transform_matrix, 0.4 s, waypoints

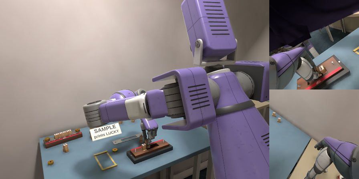R 450 -351 184, 0 0 -100, 100 0 0, 96, tips 15 -12 123, 21 106 124, 4 106 125, -13 107 122. L 325 133 70, 0 0 -100, 100 0 0, 6, tips 16 -30 124, 16 -57 125, 6 -45 63, -11 -43 56. Base. Camera -358 575 561, 85 -46 -27, -48 -88 -1
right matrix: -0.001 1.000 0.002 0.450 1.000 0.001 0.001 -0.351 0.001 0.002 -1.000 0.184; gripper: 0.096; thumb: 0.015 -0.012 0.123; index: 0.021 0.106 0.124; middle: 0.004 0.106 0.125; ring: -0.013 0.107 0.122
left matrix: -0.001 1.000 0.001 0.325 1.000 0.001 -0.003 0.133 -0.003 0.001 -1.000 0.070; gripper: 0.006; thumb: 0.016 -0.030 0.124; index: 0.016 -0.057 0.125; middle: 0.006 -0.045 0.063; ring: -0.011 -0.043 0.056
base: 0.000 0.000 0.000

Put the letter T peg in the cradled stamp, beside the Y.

right matrix: -0.001 1.000 0.000 0.450 1.000 0.001 0.000 -0.351 0.000 0.000 -1.000 0.184
left matrix: -0.002 1.000 0.002 0.326 1.000 0.002 -0.003 0.134 -0.003 0.002 -1.000 0.060; gripper: 0.000; thumb: 0.017 -0.041 0.121; index: 0.018 -0.047 0.122
